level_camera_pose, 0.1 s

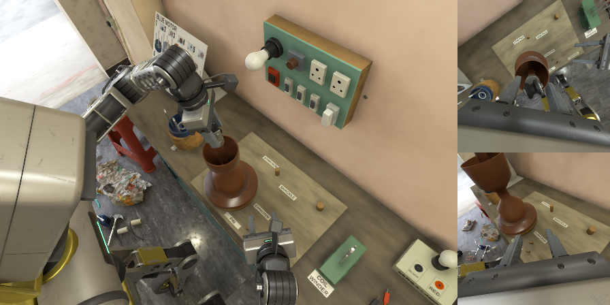R -13 696 236, -11 54 83, 99 0 13, 48. L -109 526 399, 19 98 -1, -7 0 -100, 51. Base. Camera 1624, -12 83 54, 99 14 0
R497674309489554583599500513048 L473631350519598499493500400051 B500500500

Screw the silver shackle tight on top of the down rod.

L473631350507600500493500400051
